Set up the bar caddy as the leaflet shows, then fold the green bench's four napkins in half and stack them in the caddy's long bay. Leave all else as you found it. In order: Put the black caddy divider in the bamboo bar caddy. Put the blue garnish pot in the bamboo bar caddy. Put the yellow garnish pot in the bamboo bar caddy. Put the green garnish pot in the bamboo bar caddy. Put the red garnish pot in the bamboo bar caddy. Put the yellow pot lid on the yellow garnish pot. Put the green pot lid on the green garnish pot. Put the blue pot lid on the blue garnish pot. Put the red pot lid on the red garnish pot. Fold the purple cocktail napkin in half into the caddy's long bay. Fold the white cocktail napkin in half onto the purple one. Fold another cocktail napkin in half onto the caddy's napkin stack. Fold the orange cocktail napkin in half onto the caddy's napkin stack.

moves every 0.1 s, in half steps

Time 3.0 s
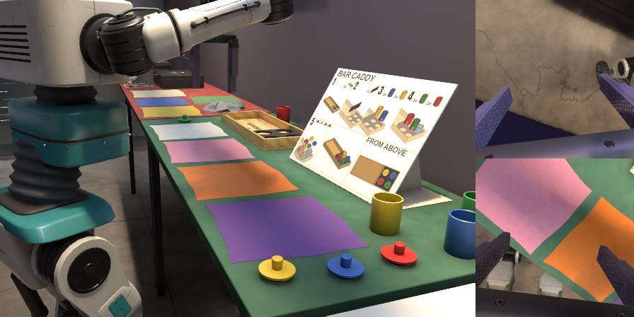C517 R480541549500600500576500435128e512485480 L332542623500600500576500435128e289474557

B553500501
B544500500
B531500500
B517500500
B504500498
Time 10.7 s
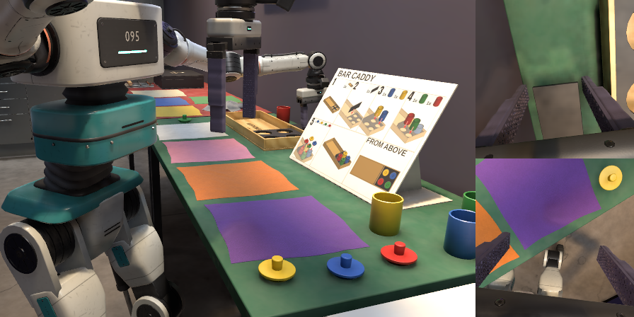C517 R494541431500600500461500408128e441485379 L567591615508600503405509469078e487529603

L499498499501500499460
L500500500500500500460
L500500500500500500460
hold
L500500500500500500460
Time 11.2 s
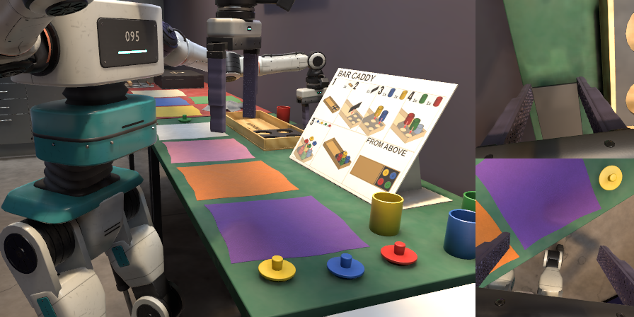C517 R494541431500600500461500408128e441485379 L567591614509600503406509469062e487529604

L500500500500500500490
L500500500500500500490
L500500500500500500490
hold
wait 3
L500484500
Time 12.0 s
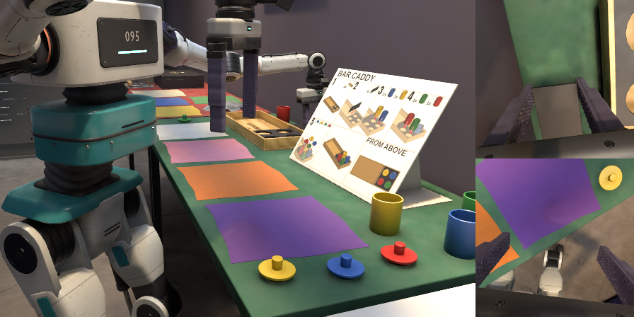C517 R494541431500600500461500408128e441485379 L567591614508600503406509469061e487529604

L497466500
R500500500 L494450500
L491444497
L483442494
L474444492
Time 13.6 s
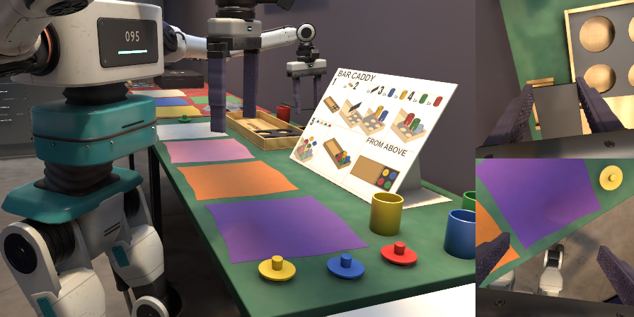C517 R494541432500600501461501408128e441485379 L556568610508600503406509468061e477514614

R500496506507500496500 L445482456493494507500e459374519
R500496506510500496495 L430480445492490509500e458382509
R501496510513500496500 L422478445490486510500e455408503
R500496511511500494495 L418480441489488511500
R500496511510500496500 L419478440489488511500
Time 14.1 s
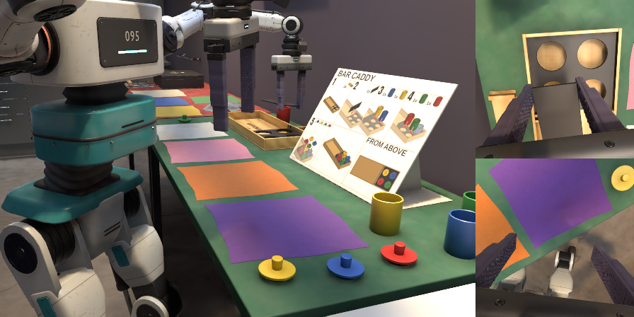C517 R494540434504599510461511409110e438487376 L538563596501600496409499459061e465487616

R501494510511500494494 L422478437489488511500
R501494510511500494500 L429480433489488511500
R501496510513500496495 L437480430490488513500
R501496510513500496500 L447482425490490513500
R501494510511500494495 L454482421490490510500e497492497
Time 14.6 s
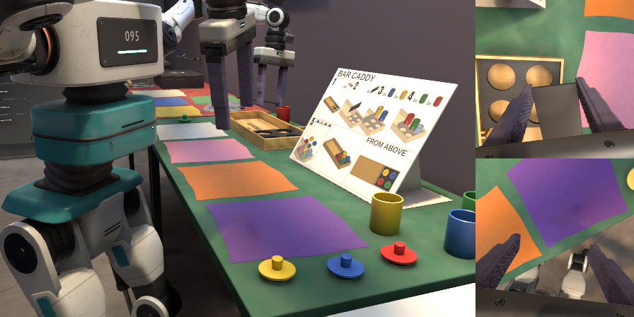C517 R494538437509597521461523411099e435490373 L520557577492599487415486450061e457480616

R501494510510500496500 L461484417490488510500e506496497
R501494510510500496494 L468486415489486511500e518508498
R501496510513500496500 L478488411487488513500e533522498
R501496510513500496495 L487488408489488511500e545532497
R500494508510500496500 L494490412490488510500e549536495
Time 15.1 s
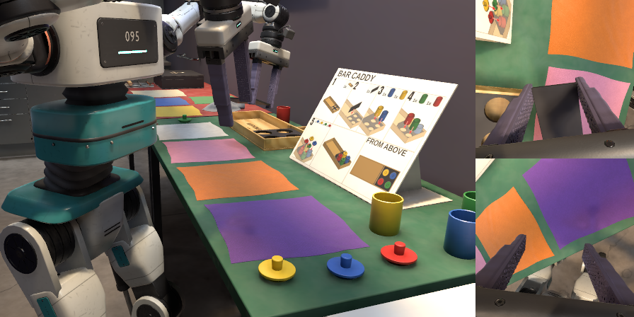C517 R495537440513594531463534414083e431493370 L512553553484596477423473442061e464483615

R500494508510500496500 L500492421492490509500e551534491
R500496508510500496495 L502492421490490510500e548504480
R501496507510500496500 L505492415490490510500e545466466
R501494507510500496494 L508490409490488507500e542446455
R500494508510500496500 L509490402489488509500e544446447
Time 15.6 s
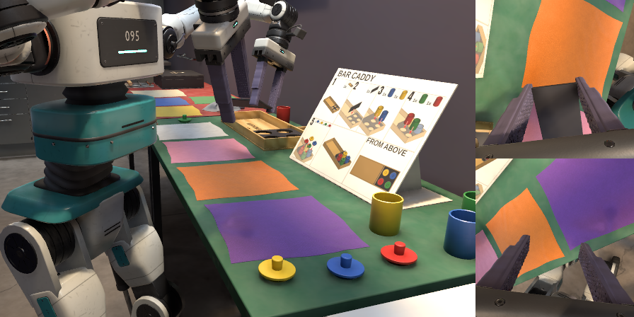C517 R495535442517590540464543417072e429495368 L512551531479592468432462437061e477479608

R500494511511500494495 L508490398487488510500
R500494511511500494500 L509490397487486510500
R500494508513500496495 L508490395489486509500
R500494508513500496500 L508490398489486509500e545486443
R501494510511500494494 L508490398489486509500e549512453
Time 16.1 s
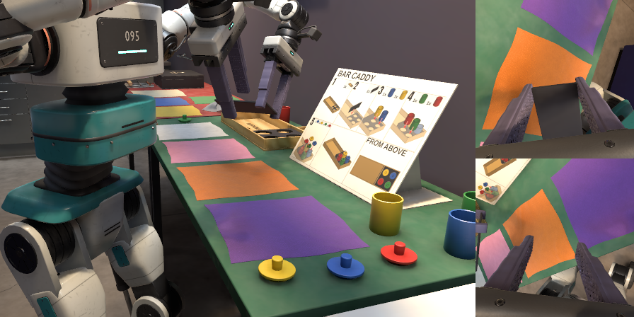C517 R495534445521584549466554423062e425498366 L514549503474586456445449434061e490470591

R501494510511500494500 L509490397487486510500e549522456
R501494510511500497495 L509490397487488510500e545516449
R500494508511500497500 L509488397490488510500e542516446
R500492508511500494495 L509488397490486510500e539516443
R501492510511500494500 L509490397487486510500e538520445
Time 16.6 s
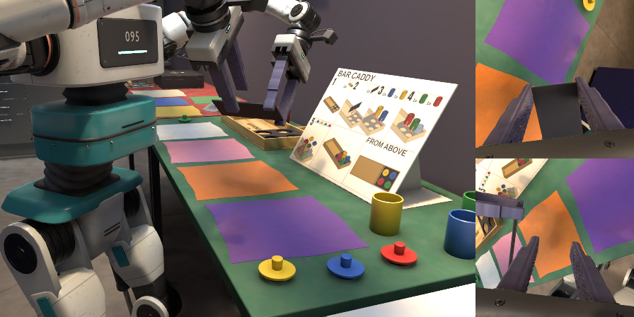C517 R495532447525578558469563429046e422502364 L516546475471579445459438433061e502475576

R501494510511500494496 L508490401489488509500e532516442
R500496508510500496500 L508490412490488507500e525514446
R499496507508500497500 L507492425492490506500e521520459
R500494506507500499500 L505494443493492504500e517518469
R501496504504500499500 L504496462494494503500
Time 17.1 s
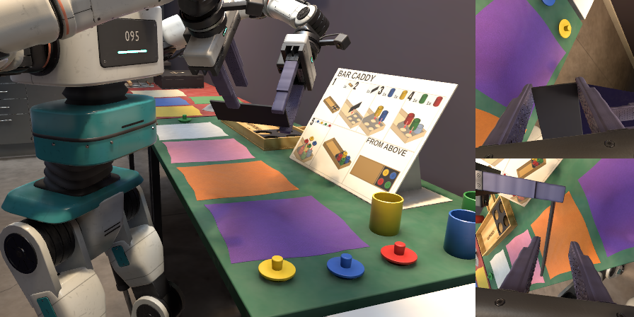C517 R495530449528571564471570435042e419504363 L517544452471572436471430435061e510480563

L504496482
R500500500501500499497
R500500500500500500497 L500500500
hold
hold
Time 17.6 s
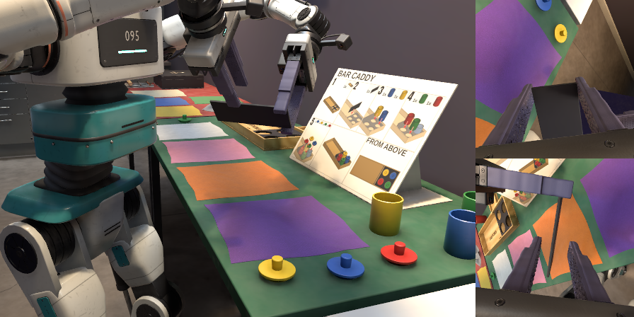C517 R495530450528571565472571435039e419505363 L518544450472571435472429435061e510480562

hold
R501508507
R504518516497500500500
R509526523494500503500
R511528528493500504500
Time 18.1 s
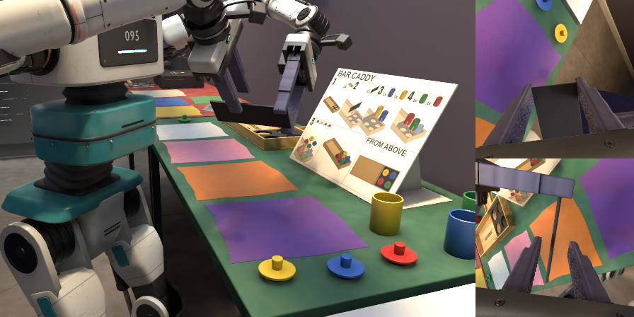C517 R497535453527573563471568433039e422505364 L518544450472571435471429435061e510480562

R511532531494500503500
R510530530494500503500
R507524521494500503500
R504514513
hold
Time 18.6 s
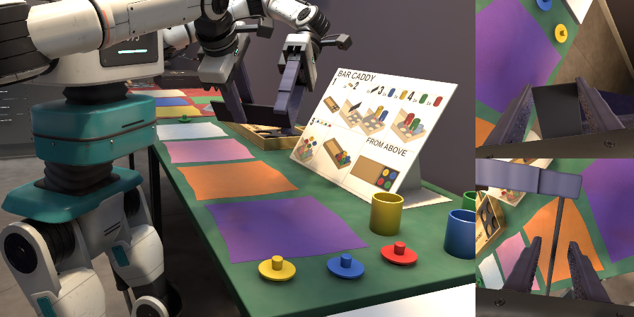C517 R499541459525576560469565430039e429505367 L518544450472571435471429435061e510480562

R499502501
hold
hold
R500500500500500500461
hold
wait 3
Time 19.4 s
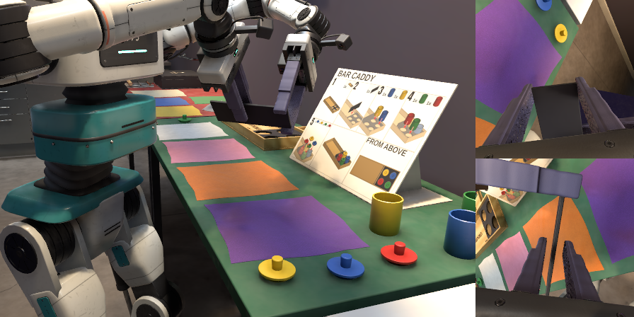C517 R499541459525576560469565430014e429505367 L518544450472571435471429435061e510480562

hold
hold
R500500500500500500500 L500498500499500501500
hold
hold
L500500500499500501529
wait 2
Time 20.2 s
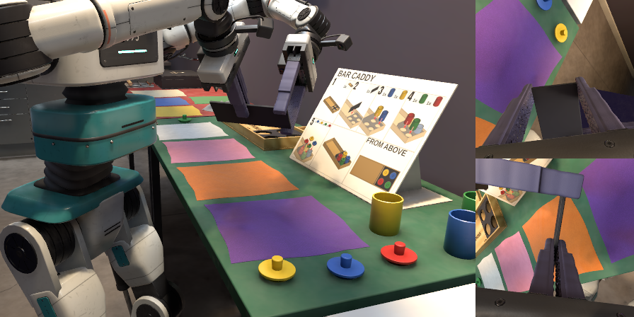C517 R499541459525577559470564430004e430505367 L517544450472571435472429435061e510480562

L500498500
hold
hold
hold
hold
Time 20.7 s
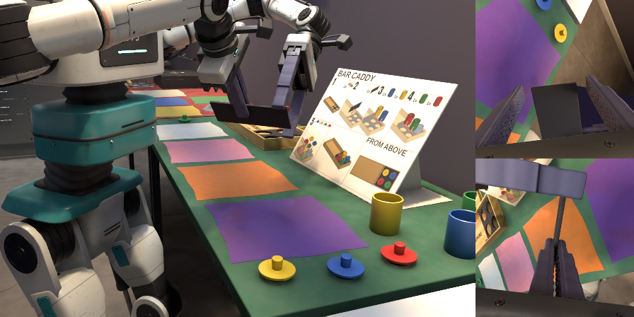C517 R499541459525576560470565430004e429505367 L518544450472570435472429435090e510480562

L506484514
L511468531
L516462549503498500500
R501500499 L516464561507496499500
R499502490496506504500 L512478576513492499500
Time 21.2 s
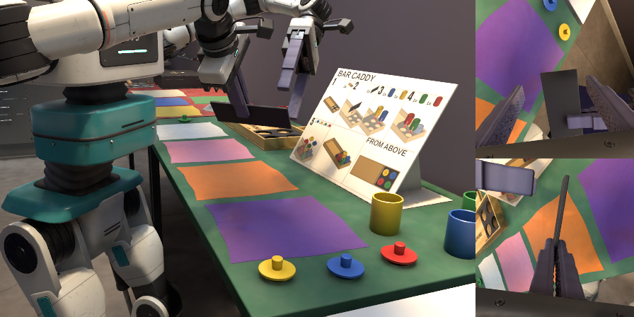C517 R499541459525576560470565430004e429505367 L521536460473572436473431433090e507478570

R494506480492512509500 L506494590518486498500
R491508472489518511500 L502502598523484497500
R491508463487522513500e487470496 L501506599524484498500
R488510458486524514500e489470497 L502506598524484498500
R487510459486524517500 L502506598524486498500
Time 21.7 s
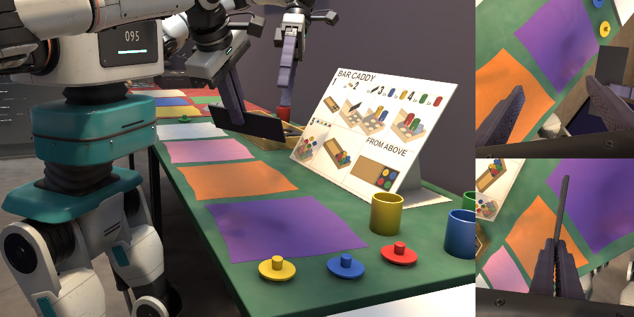C517 R496543450525586545448552432004e427499367 L521536489484585449484447417090e496473586

R487512459486526517500 L501504599524486498500
R488512458485526516500 L501504599524484498500
R487510456483526517500 L501504599524484498500
R486508458483524517500 L499504600524484498500
R487510459486524517500 L501504602525484497500
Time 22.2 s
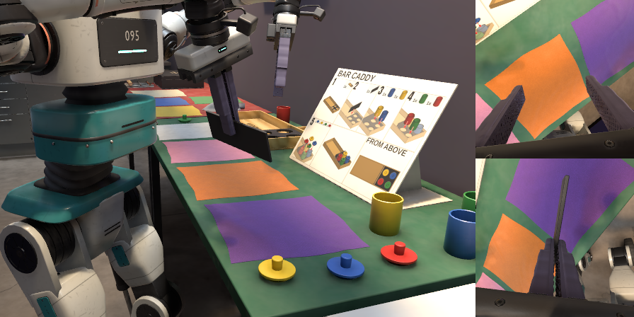C517 R492546438520594526426532441004e427494367 L521537516492594466497466406090e485475599

R487510459486526517500 L501504602525484497500
R486510458485526516500 L502504600524484498500
R486510458485526516500 L501502602524484498500
R486510458483526517500e506480508 L501502602524484498500
R484508459486524517500 L501502599524484498500
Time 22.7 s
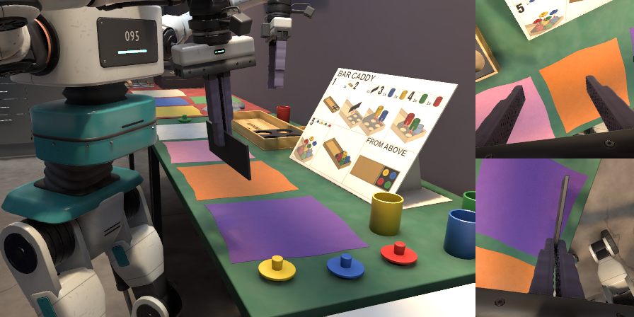C517 R488549426509599509410512459004e428490369 L521538543498599485512486402090e477483609

R486506463487522516500 L501502591524486498500
R489506469487518513500 L500500576521490498500e493536516
R491504477492514509500 L499500558516492498500e499534510
R494502486494510506500 L500500542511494500500e494518509
R496502490 L500500523e497506503
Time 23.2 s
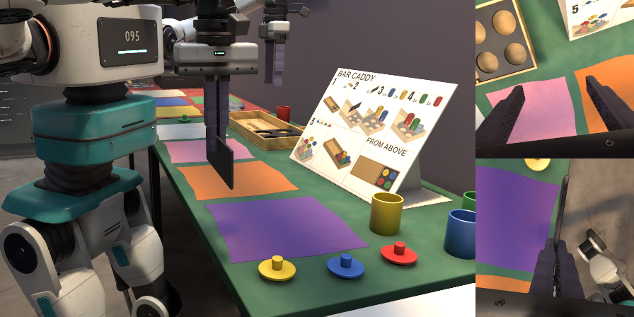C517 R486550420500600500404500471004e429488370 L521538559500600499520499402090e474493614

L500500506503498500500
R500500500 L500500500
hold
hold
hold
B500500502
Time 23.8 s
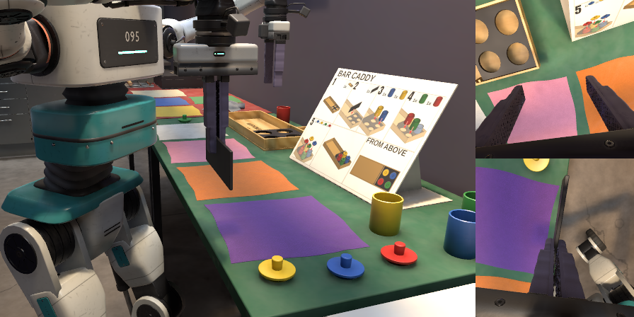C517 R486550420500600500404500471004e429488370 L521538560500600500521500402090e474493614

B500500506
B500500513
B500500520
B500500526
R501500501 L499500501 B500500532
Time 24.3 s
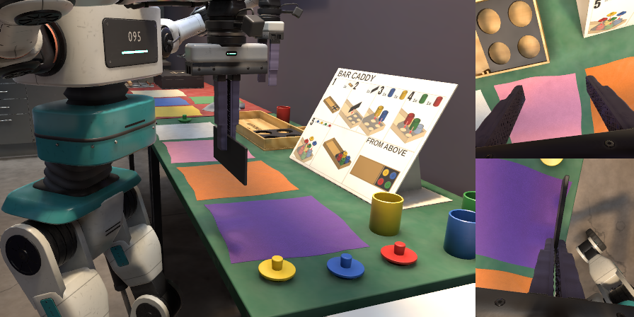C517 R491550426500600500407500464004e436488372 L516538568500600500527500404090e467493618

B500500539
L500500503 B500500545
B500500550
B500500555
B500500561
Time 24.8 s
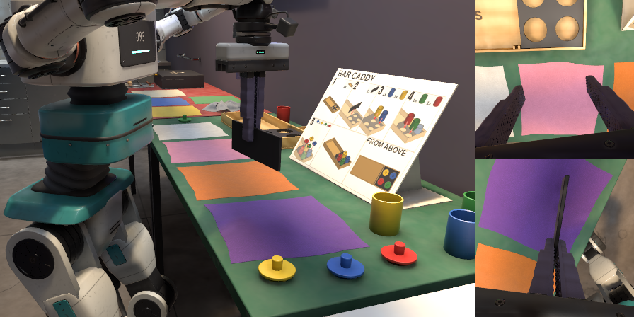C517 R502551441500600500414500449004e458488380 L503538586500600500543500410090e444493627

L499500501 B500500565
R500498503 B500500569
B500500572
B500500576
B500500578
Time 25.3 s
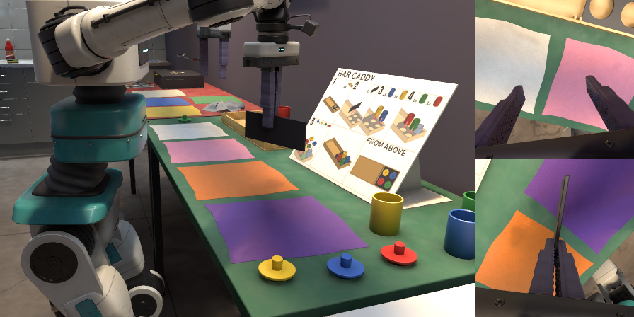C517 R513550473500600500433500426004e487488399 L471538611500600499568500427090e407494633

R500500500 B500500580
B500500582
B500500583
B500500583
B500500583
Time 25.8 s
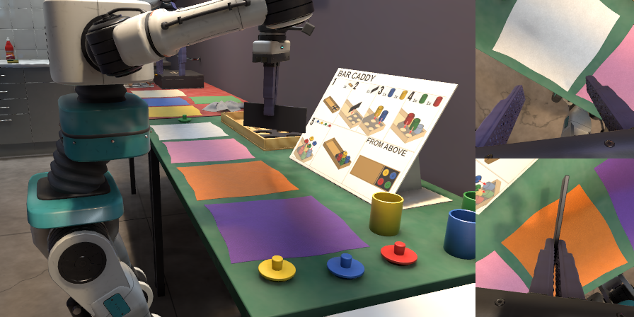C517 R515550505500600500456500410004e513488430 L436538625500600499586499449090e364494627

B500500582
B500500581
B500500580
B500500577
B500500574
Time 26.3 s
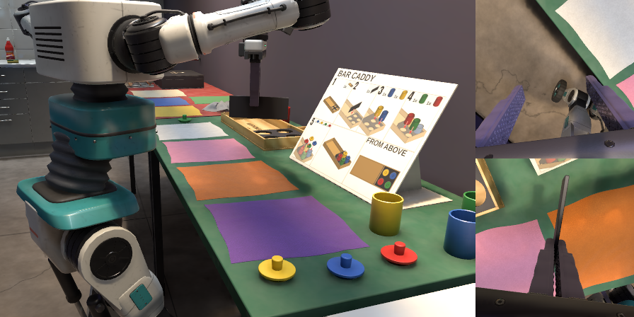C517 R506550541500600500489500401004e528488466 L391538629501600500598499480090e326494609

B500500571
B500500567
B500500563
B500500558
R501500499 B500500553
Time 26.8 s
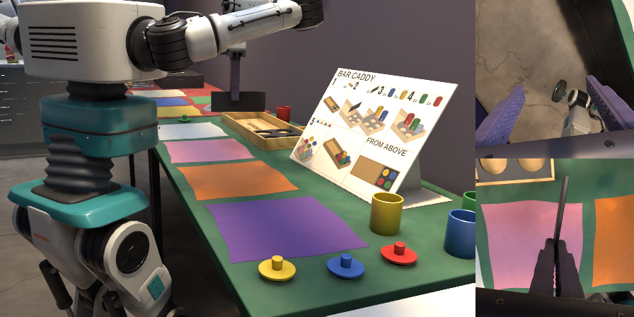C517 R492550565500600500513500401004e532488498 L359538621501600500600499504090e300494586

B500500548
B500500542
L503500500 B500500536
B500500530
B500500524
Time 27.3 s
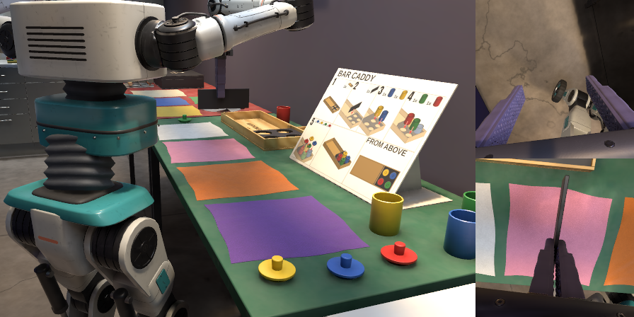C517 R481550576500600500527500404004e530488518 L342538614500600500598500519090e288493569

B500500517
R501500499 L501500501 B500500510
hold
hold
hold
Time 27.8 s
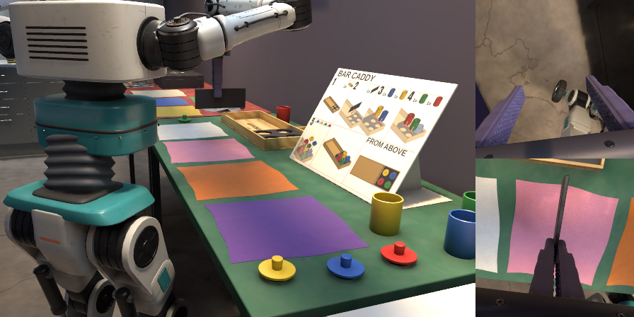C517 R479550578500600500530500404004e529488522 L339538612500600500598500521090e285493565

hold
R516502515
R533504530
R547506544
R555508552500498500500
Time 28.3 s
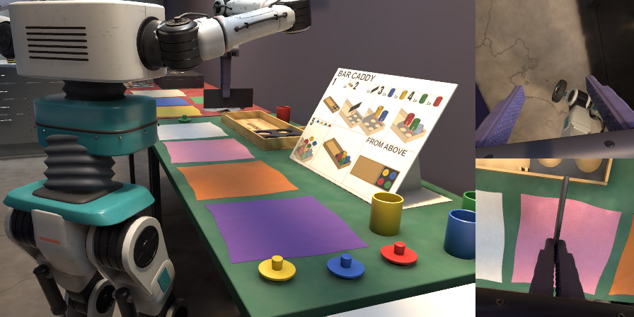C517 R487551585499600500530500405004e529490523 L339538612500600500598500521090e285493565

R561508558
R564508560501498499500
R565508562
R564508563
R564510563
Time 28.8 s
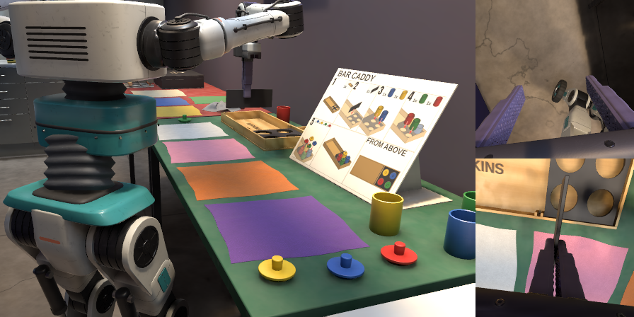C517 R505554602499600499531500405004e526493529 L339538612500600500598500521090e285493565

R565512562501498499500
R561524555
R553536546
R541546535
R531548525
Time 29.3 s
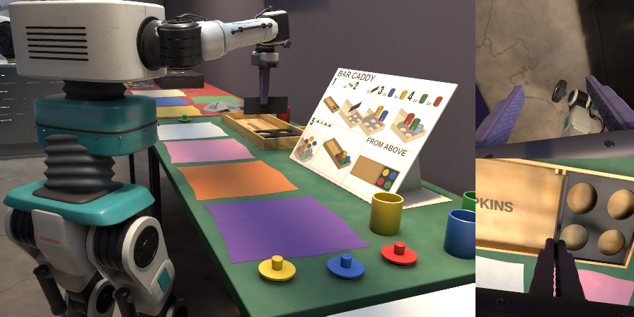C517 R519563614499600499532500405004e518498539 L339538612500600500598500521090e285493565

R521540515
R514528511
R507514507
R501506501501500499500
R500500500
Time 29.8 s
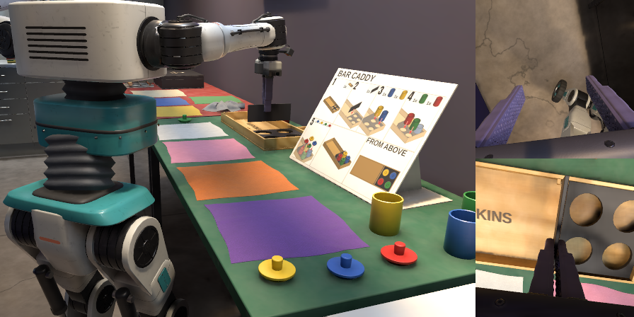C517 R521569616500600500532500405004e516502541 L339538612500600500598500521090e285493565

hold
R500500500
R499504501
R500510500
R500516500
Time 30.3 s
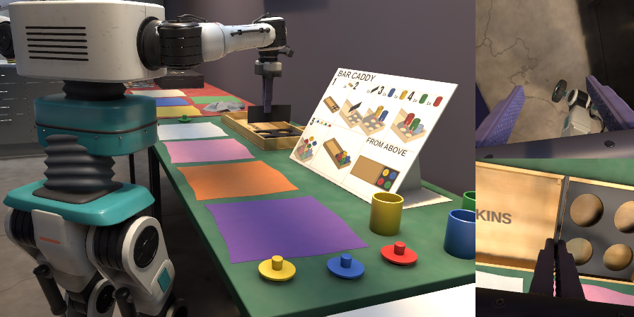C517 R522570616500600500532500405004e516502541 L339538612500600500598500521090e285493565

R500520500
R500520500
R500518500
R500514500
R500510500
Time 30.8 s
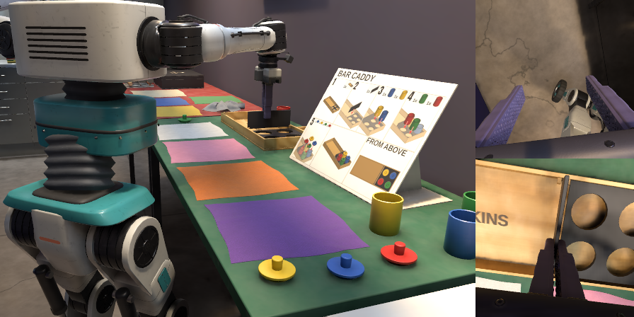C517 R521575616500600500532500405004e516505541 L339538612500600500598500521090e285493565

hold
hold
hold
R500504500
R500512500
R500518500
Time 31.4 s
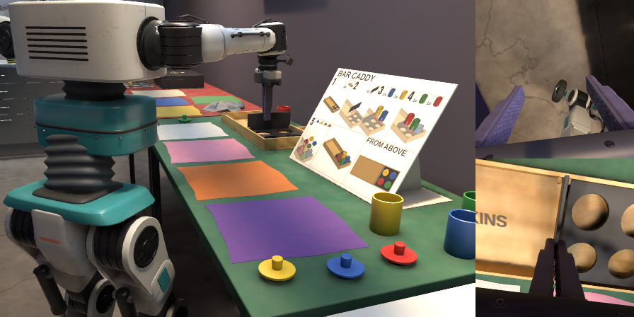C517 R521577616500600500532500405004e516506541 L339538612500600500598500521090e285493565

R500522500
R500524500
R500524500
R500516500
R500510500
